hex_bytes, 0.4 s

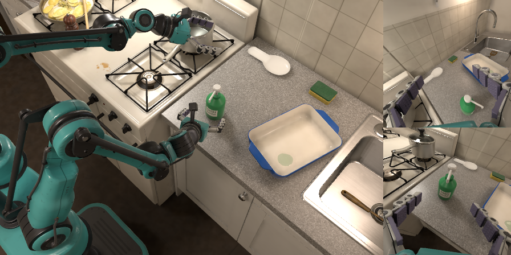R 54 1050 729, 31 55 78, 93 0 -37, 116. L 84 836 891, 90 41 16, 17 0 -98, 116. Camera 1192, 0 84 54, 100 0 0

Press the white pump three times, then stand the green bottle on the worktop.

80E8087B58008008000007FF7FF806800800800000
